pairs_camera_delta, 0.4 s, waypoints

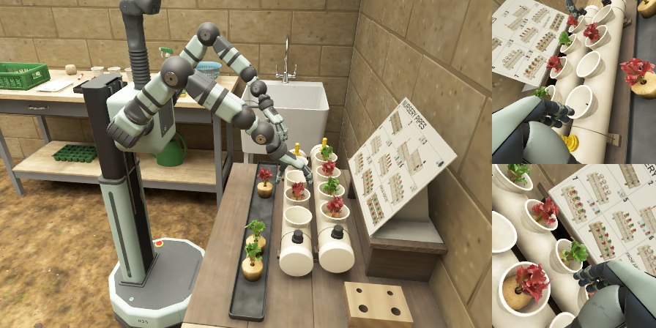R 151 54 1093, 3 88 48, 100 -3 -2, 81, tips 12 -10 103, 18 89 104, 4 90 106, -11 90 102. L 112 -117 1410, 0 87 49, -72 -34 61, 81, tips 12 11 103, 18 -89 104, 3 -90 105, -10 -90 103. Base. Camera 796, 0 -87 -50

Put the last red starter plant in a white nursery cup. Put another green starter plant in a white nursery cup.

R: position x=-84 y=+74 z=-112 rotation rx=+1.0 ry=-0.4 rz=+0.7 grip=-1 thumb thumb_x=+0 thumb_y=+0 thumb_z=+0 index index_x=+0 index_y=+0 index_z=+0 middle middle_x=+0 middle_y=+0 middle_z=+0 ring ring_x=+0 ring_y=+0 ring_z=+0 | L: position x=-28 y=+62 z=-82 rotation rx=+0.2 ry=+17.0 rz=+9.7 thumb thumb_x=+0 thumb_y=-1 thumb_z=+0 index index_x=+0 index_y=+0 index_z=+0 middle middle_x=+0 middle_y=+0 middle_z=+0 ring ring_x=+0 ring_y=+0 ring_z=+0 | base forward=+0 left=+0 turn_left=+0.0
